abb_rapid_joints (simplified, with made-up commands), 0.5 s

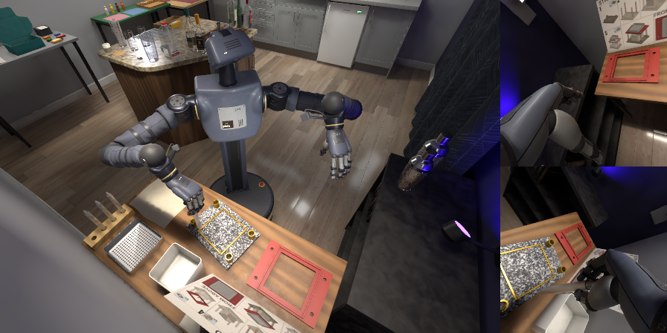R joints 77 56 -54 111 87 -77 -17, 527 -202 271, 23 -12 -97, 44 90 -1, 10, tips 15 35 124, 21 62 125, 3 58 126, -12 55 122, -28 57 109. L joints 75 67 -41 121 74 -98 45, 478 305 315, 0 0 -100, -100 0 0, 96, tips 15 12 123, 21 -106 124, 4 -106 125, -12 -107 122, -28 -104 102. Torso joints 642. Base. Camera 972 -70 950, -65 11 -75, 19 98 -2
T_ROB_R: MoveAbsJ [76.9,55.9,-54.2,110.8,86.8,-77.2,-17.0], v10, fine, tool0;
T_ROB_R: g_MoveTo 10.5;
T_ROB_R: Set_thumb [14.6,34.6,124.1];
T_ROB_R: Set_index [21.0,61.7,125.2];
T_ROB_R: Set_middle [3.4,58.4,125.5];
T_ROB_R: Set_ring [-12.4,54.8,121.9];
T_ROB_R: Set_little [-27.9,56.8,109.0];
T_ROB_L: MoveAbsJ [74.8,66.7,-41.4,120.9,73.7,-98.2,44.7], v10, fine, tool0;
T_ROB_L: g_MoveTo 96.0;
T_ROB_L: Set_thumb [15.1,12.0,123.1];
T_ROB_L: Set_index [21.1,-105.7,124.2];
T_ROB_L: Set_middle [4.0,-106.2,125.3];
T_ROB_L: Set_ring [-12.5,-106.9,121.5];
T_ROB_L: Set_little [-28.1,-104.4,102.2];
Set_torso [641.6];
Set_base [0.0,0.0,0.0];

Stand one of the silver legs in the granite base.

T_ROB_R: MoveAbsJ [79.2,37.8,-61.7,106.1,75.3,-75.7,-6.4], v300, fine, tool0;
T_ROB_R: g_MoveTo 0.0;
T_ROB_R: Set_thumb [14.3,42.7,121.5];
T_ROB_R: Set_index [20.4,57.8,124.4];
T_ROB_R: Set_middle [3.8,55.4,124.4];
T_ROB_R: Set_ring [-12.5,54.8,121.4];
T_ROB_R: Set_little [-27.3,57.3,109.4];
T_ROB_L: MoveAbsJ [75.1,66.6,-41.3,120.7,73.9,-98.5,44.6], v10, fine, tool0;
Set_torso [640.2];
